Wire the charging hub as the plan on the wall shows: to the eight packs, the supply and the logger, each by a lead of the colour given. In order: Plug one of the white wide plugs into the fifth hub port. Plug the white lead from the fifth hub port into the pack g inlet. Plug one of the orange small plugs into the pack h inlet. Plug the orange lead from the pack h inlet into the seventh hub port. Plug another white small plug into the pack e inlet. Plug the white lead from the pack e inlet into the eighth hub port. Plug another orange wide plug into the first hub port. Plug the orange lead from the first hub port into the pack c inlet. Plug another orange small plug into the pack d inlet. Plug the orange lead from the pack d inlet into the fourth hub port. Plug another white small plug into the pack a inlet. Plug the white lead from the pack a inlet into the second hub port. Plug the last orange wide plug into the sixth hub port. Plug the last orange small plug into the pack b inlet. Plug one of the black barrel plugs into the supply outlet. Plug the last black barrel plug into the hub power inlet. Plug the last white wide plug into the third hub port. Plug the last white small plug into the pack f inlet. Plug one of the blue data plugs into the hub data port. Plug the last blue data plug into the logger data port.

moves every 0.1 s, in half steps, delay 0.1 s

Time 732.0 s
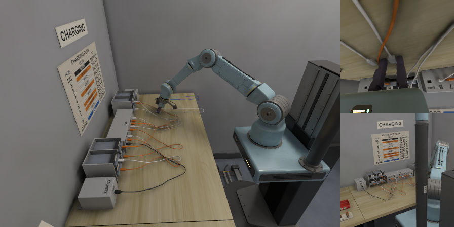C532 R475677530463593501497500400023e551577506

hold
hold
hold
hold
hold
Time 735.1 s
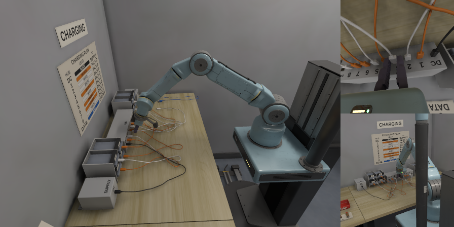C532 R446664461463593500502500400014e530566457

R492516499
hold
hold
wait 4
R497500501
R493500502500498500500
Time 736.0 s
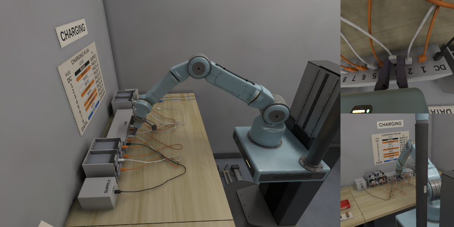C532 R445667461463593500502500400014e528570457

R491500501
R489500500
R489498500
R491500501
R491500501
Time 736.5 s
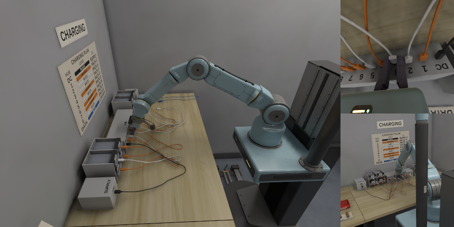C532 R442667461463593499502500400014e527572457

R489500500
R487500499
R485500501
R483500500
R483500500499500502500
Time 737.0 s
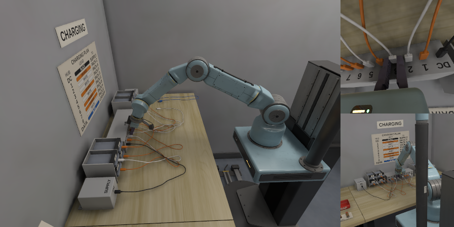C532 R441667461464593499502500400014e526574457

R485500501
R487500499
R485502501
hold
R498502499500500500500
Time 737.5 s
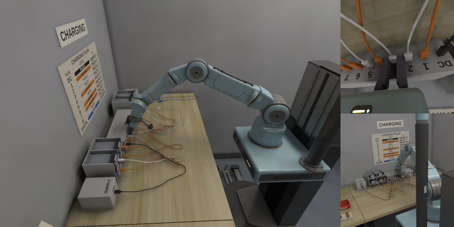C532 R440667461465594499502500400014e526575457

R497502501501500503500
hold
hold
hold
hold
R498500499499498502500
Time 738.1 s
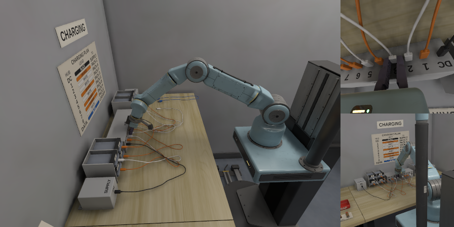C532 R440667461464593499502500400014e526574457

R500500500
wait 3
R502500501
hold
hold
R503500499500500500510
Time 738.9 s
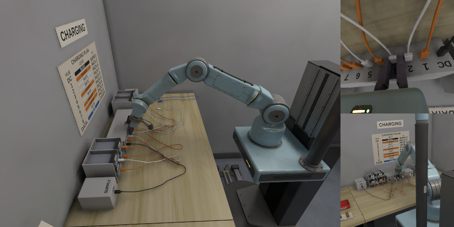C532 R440667461463593499503500400014e526574458

R501500498500500500504
R501500498
hold
hold
hold
hold
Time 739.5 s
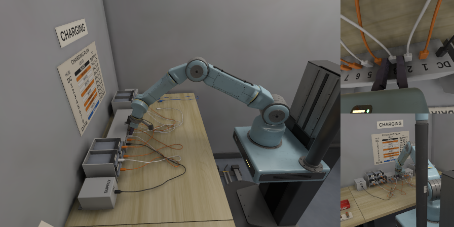C532 R440667461463593499503500400018e526574457

hold
R506484500
R513466499
R522448500
R523442500
R525434501
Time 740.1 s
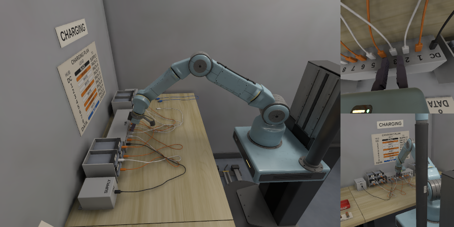C532 R444657461463593499503500400018e531565457

R527432502
R523446502
R515464499
R507482498
R503494499
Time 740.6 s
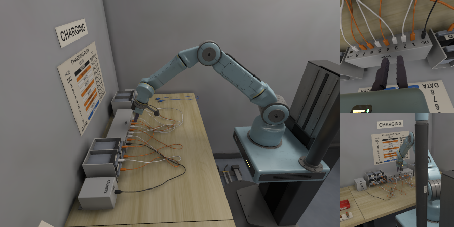C532 R449644461463593499503500400018e538555457

hold
hold
B500497500
B500489500
R499500502 B500478500
B501466500
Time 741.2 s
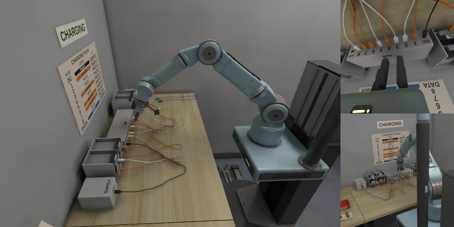C532 R449644465463593499503500400018e538555462

B501456500
B500448500
B500442500
B500439500
B500437500
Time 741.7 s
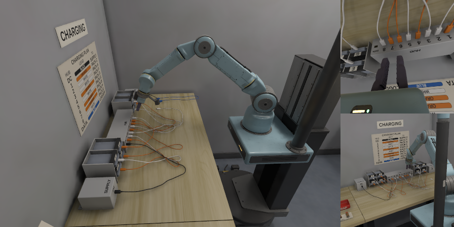C532 R449644491463593499503500400018e537555483

B501439500
B501443500
B500448500
B500456500
B500465500
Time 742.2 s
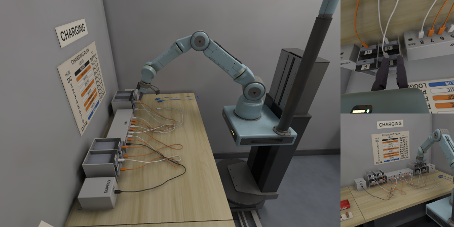C532 R448644524463593499503500400018e536555520

B500476500
B500488500
hold
hold
hold
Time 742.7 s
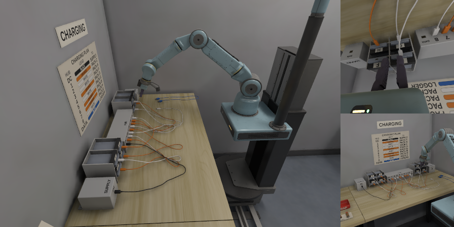C532 R448644531463593499503500400018e536555527

hold
R504500501
R519500505
R538500512500498500500
R561498519
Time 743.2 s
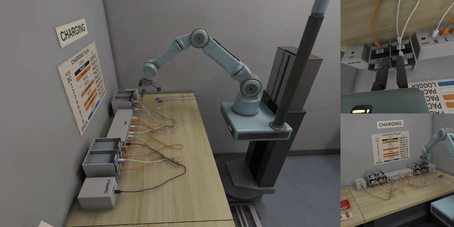C532 R451644531463593499503500400018e537554527

R580500526500498500500
R590500528500496500500
R596502530
R596504530500496500500
R586510527
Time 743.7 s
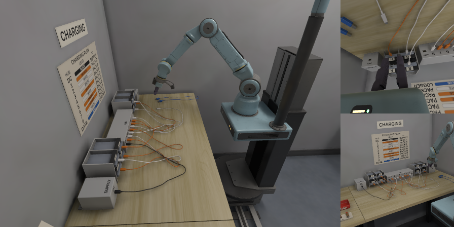C532 R476644539463593498506500400018e554540535

R562530522501496498500
R537550514
R506560507
R488560504
R483550500
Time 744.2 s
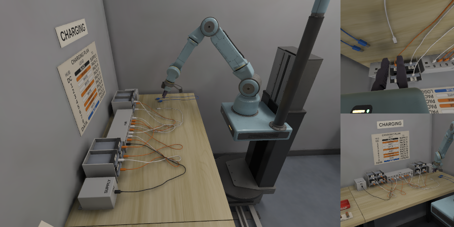C532 R484657543463593497508500400018e551544540

R485538499
R492520499
hold
hold
hold
R492514499500498500500
